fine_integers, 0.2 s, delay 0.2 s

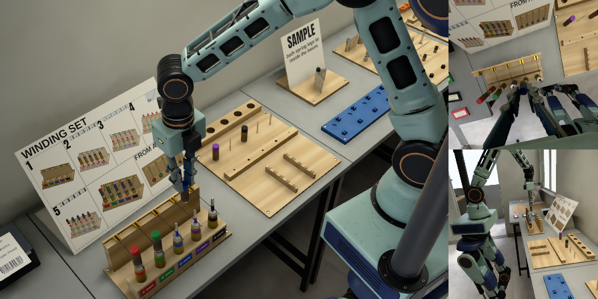R 353 353 244, 0 -1 -100, 17 -98 1, 19. Base. Camera -303 677 1049, 60 -39 -70, -54 -84 1
35286,35288,24400,31215,2719,58,1904,0,0,0

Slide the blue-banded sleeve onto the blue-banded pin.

33078,39176,23560,31253,2747,80,0,-7,13,0
